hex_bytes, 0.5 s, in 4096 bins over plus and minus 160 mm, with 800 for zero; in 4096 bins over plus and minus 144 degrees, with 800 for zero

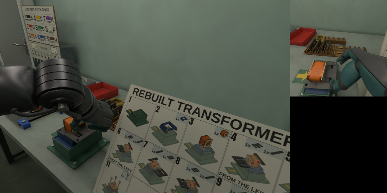R -148 278 370, -44 85 28, 73 16 66, 60, tips 15 10 122, 24 85 123, 7 86 123, -9 31 79, -18 32 70. Base. Camera 402, 3 42 91, 100 -8 0

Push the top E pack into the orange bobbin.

6718819237D672A76E594800800800800800800800800800800800800800800800800800800
